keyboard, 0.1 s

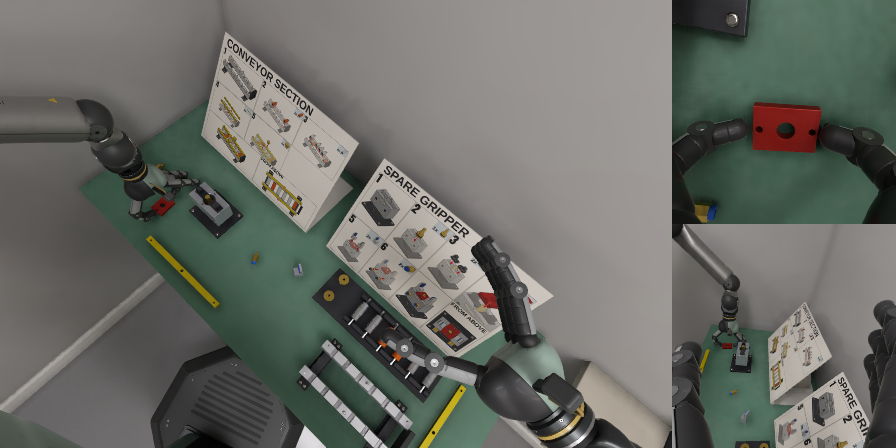R 163 392 73, -65 7 76, 71 -29 64, 126, tips 0 -75 145, 23 74 147, 0 74 147, -23 74 147. L -359 882 387, 10 99 -9, -59 -1 -81, 51, tips 0 35 131, 23 -101 131, 0 -33 133, -23 -99 132. Base. Camera 888, 10 92 37, 99 -11 0

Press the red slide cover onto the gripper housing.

L> f1 x4 thumb 0 -2 -1 middle 0 3 -2 ring 0 -1 -1
